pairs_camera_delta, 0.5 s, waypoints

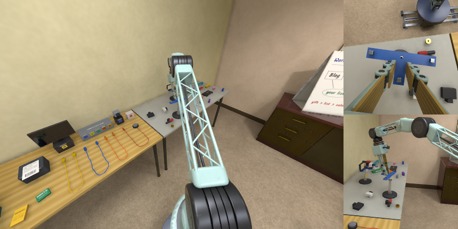R 57 -185 1210, 14 92 36, -89 28 -36, 31. Camera 812, 0 -79 -61

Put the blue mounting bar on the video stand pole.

position x=+0 y=+15 z=+11 rotation rx=+0.0 ry=+0.1 rz=+0.0 grip=-31
